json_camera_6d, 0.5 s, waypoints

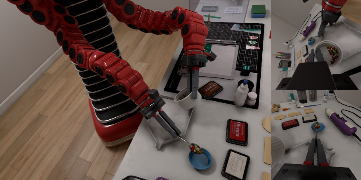R 137 147 660, 67 74 -4, -72 63 -28, 7. L 199 19 673, -6 99 -12, -42 8 90, 9. Camera 646, -19 -66 -72
{"right": {"position": [0.137, 0.147, 0.660], "rotation": [0.183, -0.218, -0.959, -0.722, 0.632, -0.281], "gripper": 0.007}, "left": {"position": [0.199, 0.019, 0.673], "rotation": [-0.903, -0.110, -0.415, -0.425, 0.084, 0.901], "gripper": 0.009}}

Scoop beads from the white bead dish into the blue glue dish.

{"right": {"position": [0.150, 0.146, 0.654], "rotation": [0.045, 0.077, -0.996, -0.599, 0.800, 0.035], "gripper": 0.000}, "left": {"position": [0.198, 0.018, 0.673], "rotation": [-0.903, -0.112, -0.415, -0.425, 0.084, 0.901], "gripper": 0.000}}
